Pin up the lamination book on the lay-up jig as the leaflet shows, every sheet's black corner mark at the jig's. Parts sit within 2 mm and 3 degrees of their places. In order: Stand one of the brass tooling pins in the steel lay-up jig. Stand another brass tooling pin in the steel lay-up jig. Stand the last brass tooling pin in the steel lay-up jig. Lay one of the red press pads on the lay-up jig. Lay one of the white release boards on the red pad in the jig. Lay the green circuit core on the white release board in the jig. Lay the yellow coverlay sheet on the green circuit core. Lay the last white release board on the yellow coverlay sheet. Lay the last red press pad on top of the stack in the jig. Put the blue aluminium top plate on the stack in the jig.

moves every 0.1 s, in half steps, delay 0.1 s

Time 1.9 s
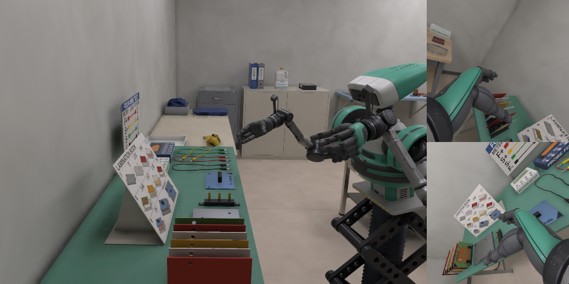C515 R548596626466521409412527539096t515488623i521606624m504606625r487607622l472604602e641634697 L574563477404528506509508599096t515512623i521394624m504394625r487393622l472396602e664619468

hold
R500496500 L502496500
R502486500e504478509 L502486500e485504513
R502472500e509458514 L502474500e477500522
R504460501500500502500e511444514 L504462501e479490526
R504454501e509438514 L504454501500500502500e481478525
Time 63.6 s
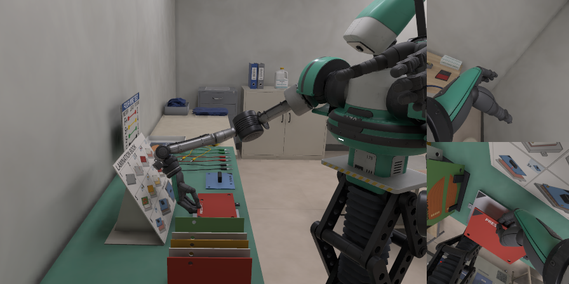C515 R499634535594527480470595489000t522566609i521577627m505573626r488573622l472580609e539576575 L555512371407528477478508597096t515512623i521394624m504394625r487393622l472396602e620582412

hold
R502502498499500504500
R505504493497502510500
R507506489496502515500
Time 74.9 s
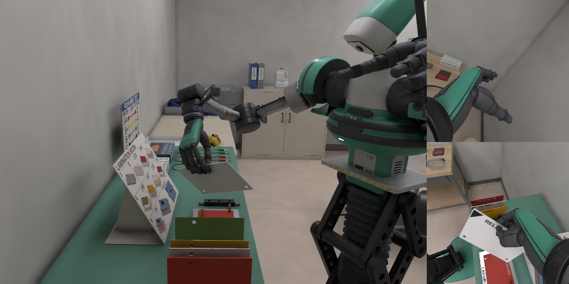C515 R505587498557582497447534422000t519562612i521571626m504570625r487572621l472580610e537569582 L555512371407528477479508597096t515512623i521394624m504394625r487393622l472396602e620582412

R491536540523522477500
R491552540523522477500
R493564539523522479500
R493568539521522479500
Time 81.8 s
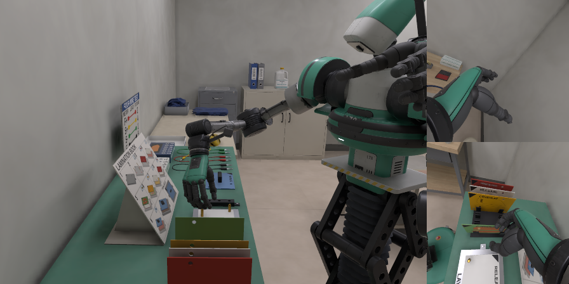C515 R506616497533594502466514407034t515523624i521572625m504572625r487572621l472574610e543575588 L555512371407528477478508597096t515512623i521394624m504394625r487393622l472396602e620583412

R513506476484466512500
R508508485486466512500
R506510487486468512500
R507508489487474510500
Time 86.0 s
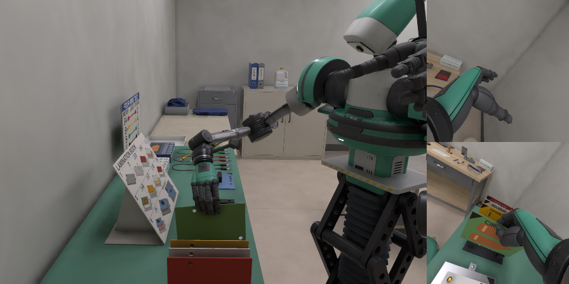C515 R509616492520594473495474404000t520563612i521572626m503571625r488573622l472580610e550581593 L555512371407528477479508597096t515512623i521394624m504394625r487393622l472396602e620583412

R495456521498516486500m502497501
R491462525516520482500m503495501
R491466525523522479500t502513489i499490498m502493500
R491470525523524477500m500492498r499499499
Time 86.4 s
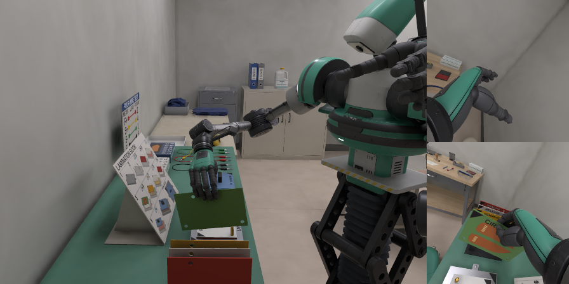C515 R508608496526593474481478404000t520564612i521572626m506571627r488574622l472580610e550578597 L555512371407528477479508597096t515512623i521394624m504394625r487393622l472396602e620583412

R491476525523522477500m498493497
R491480525525522476500
R491488523525522478500
R491498523523522479500
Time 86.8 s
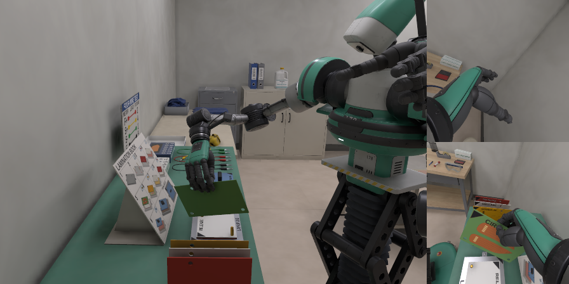C515 R507604502538591485464500407000t519564612i521572626m504571627r487573621l472580610e547572598 L555512371407528477478508597096t515512623i521394624m504394625r487393622l472396602e620583412

R491506523523522477500
R491508525523524477500
R491508525523524477500
R491508525523522479500
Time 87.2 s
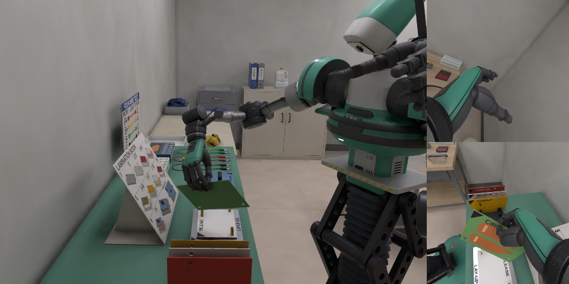C515 R506605508553585493449524417000t519564612i521572626m504571627r487573621l472580610e544569597 L555512371407528477478508597096t515512623i521394624m504394625r487393622l472396602e620583412

R491512525523522479500
R491518525523522477500
R491524525523522477500
R491532523525522476500
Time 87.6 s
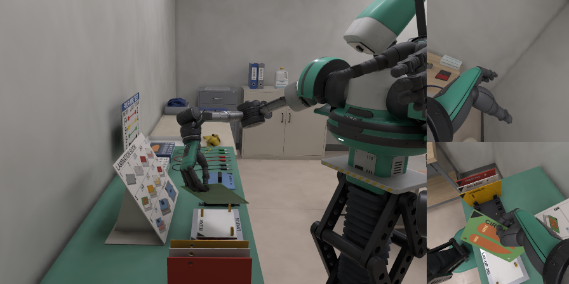C515 R504609514565576496443546432000t519564612i521572626m504571627r487573621l472580610e543569595 L555512371407528477478508597096t515512623i521394624m504394625r487393622l472396602e620583412

R491534523525522476500
R491534525523522477500
R492532527523522479500
R494536527523522479500
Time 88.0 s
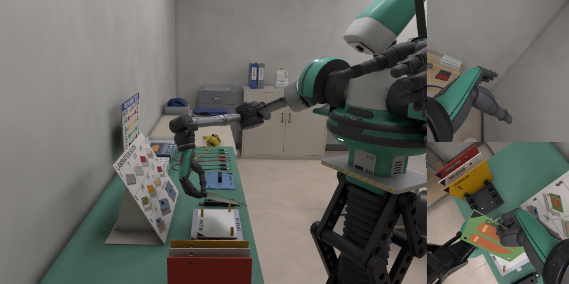C515 R503615518576565497443564448000t519564612i521572626m504571627r487573621l472580610e541569592 L555512371407528477478508597096t515512623i521394624m504394625r487393622l472396602e620583412

R494538527523522479500
R491540525523522477500
R491540525523522477500
R494542527525522476500
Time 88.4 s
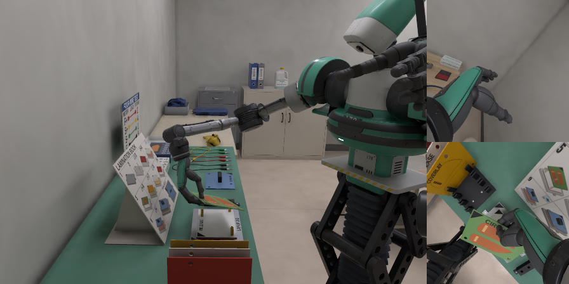C515 R501623524586551493449581472000t519564612i521572626m504571627r487573621l472580610e539571586 L555512371407528477478508597096t515512623i521394624m504394625r487393622l472396602e620583412

R494542527525522478500
R494542527523522479500
R493538525521520479500
R495534523520518481500
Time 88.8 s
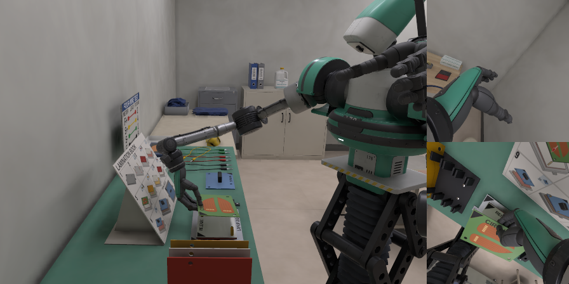C515 R501631529591540488459591492000t519564612i521572626m504571627r487573621l472580610e538572581 L555512371407528477478508597096t515512623i521394624m504394625r487393622l472396602e620583412

R496522515512512488500
R499510506
R500500502502500500500
hold
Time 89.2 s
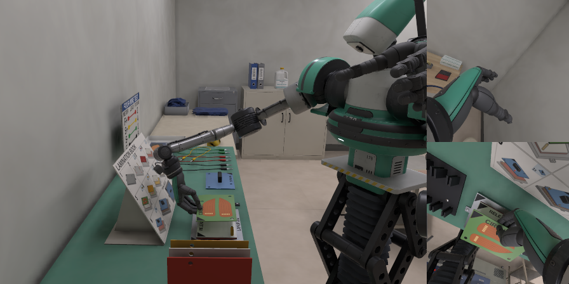C515 R500635531593534484466594502000t519564612i521572626m504571627r487573621l472580610e537573576 L555512371407528477478508597096t515512623i521394624m504394625r487393622l472396602e620583412

hold
hold
R502502500499500506500
R504506497499498510500
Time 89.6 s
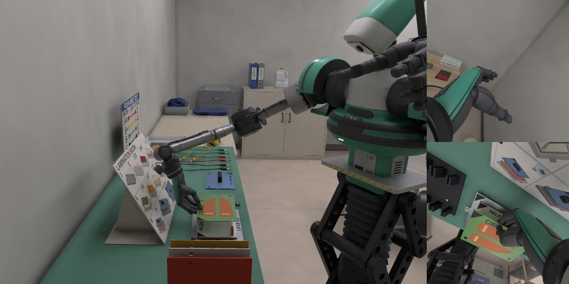C515 R500635531592536484464593501000t519564612i521572626m504571627r487573621l472580610e537573577 L555512371407528477478508597096t515512623i521394624m504394625r487393622l472396602e620583412

R506508499498498514500e509498533
R508508499498498516500
R506510501500500512500
R504514499499500508500
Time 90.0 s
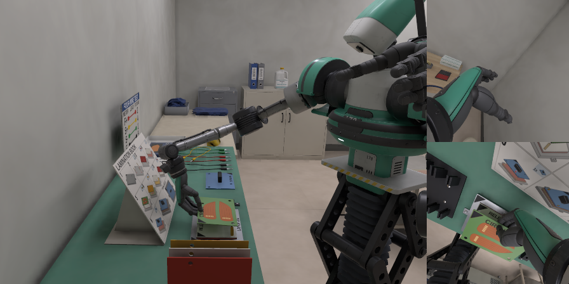C515 R501637531588545485455589500000t519564612i521572626m504571627r487573621l472580610e539573583 L555512371407528477479508597096t515512623i521394624m504394625r487393622l472396602e620583412

R500516498
R500516500500500498500
R500516500
R500514500499500496500
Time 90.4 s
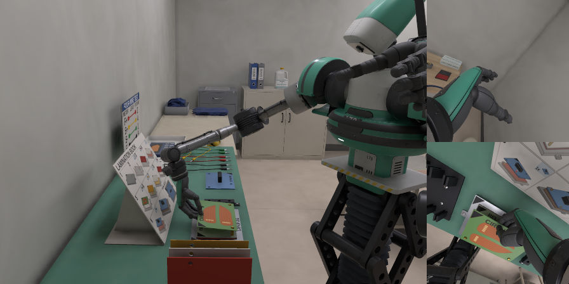C515 R501641531588545485454589500000t519564612i521572626m504571627r487573621l472580610e539574582 L555512371407528477478508597096t515512623i521394624m504394625r487393622l472396602e620583412

R498508500
R500504500
hold
hold
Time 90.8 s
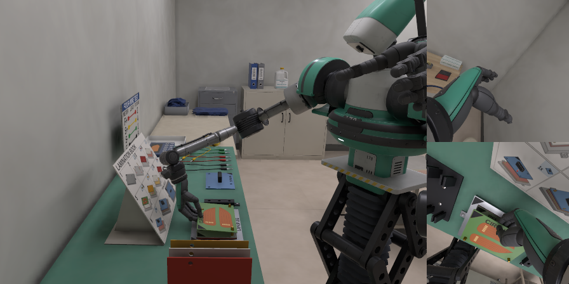C515 R501642531588544485455589499000t519564612i521572626m504571627r487573621l472580610e539574581 L555512371407528477478508597096t515512623i521394624m504394625r487393622l472396602e620583412

hold
Rt501507495i500495499m500499499
R502498500501500504500t501500500i500499500m500499500
R502500500501500510500t500499500i500501500m500501500r500501500l500501500
